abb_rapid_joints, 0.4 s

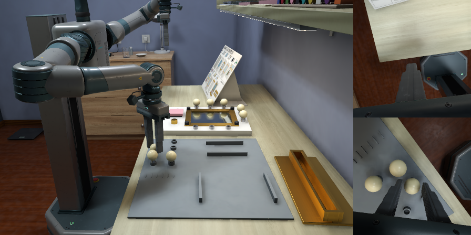R joints 60 85 -67 124 84 -86 -4, 418 -476 45, 0 0 -100, -69 73 0, 44. L joints 119 67 -86 128 -61 106 -114, 403 338 302, 0 0 -100, 0 -100 0, 0. Torso joints 640. Base. Camera 557 -1406 512, -6 93 -36, 100 5 -3
T_ROB_R: MoveAbsJ [59.9,84.9,-66.8,124.4,84.1,-85.7,-4.3], vmax, fine, tool0;
T_ROB_R: g_MoveTo 43.9;
T_ROB_L: MoveAbsJ [119.2,66.7,-86.5,128.4,-61.5,105.5,-113.7], vmax, fine, tool0;
T_ROB_L: g_MoveTo 0.0;
Set_torso [640.3];
Set_base [0.0,0.0,0.0];

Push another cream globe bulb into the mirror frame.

T_ROB_R: MoveAbsJ [59.7,85.0,-66.9,124.4,84.0,-85.4,-4.3], vmax, fine, tool0;
T_ROB_R: g_MoveTo 24.9;
T_ROB_L: g_MoveTo 0.2;
Set_base [0.0,-0.1,0.0];
